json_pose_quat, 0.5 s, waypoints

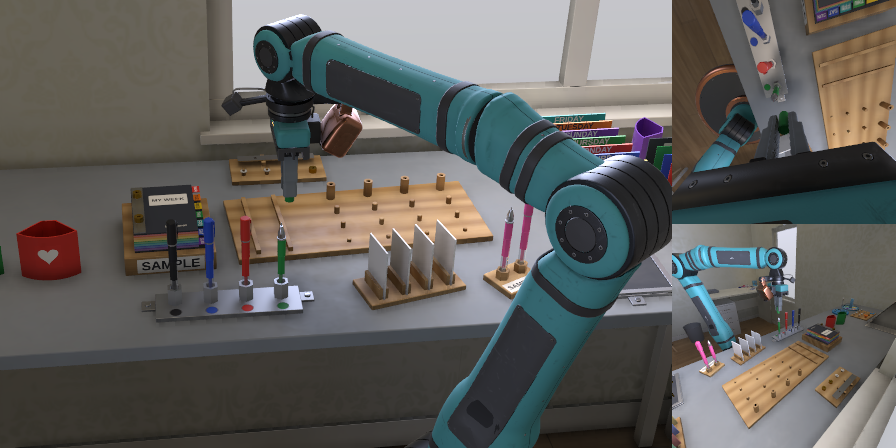R 268 279 202, 1 0 -100, 95 33 1, 14. Camera -1189 -23 1047, 84 13 -52, 17 -98 3
{"arm": {"position": [0.268, 0.279, 0.202], "rotation": [0.004, 0.581, 0.814, 0.001], "gripper": 0.014}}

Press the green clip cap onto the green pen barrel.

{"arm": {"position": [0.249, 0.286, 0.182], "rotation": [-0.001, 0.581, 0.814, 0.000], "gripper": 0.000}}
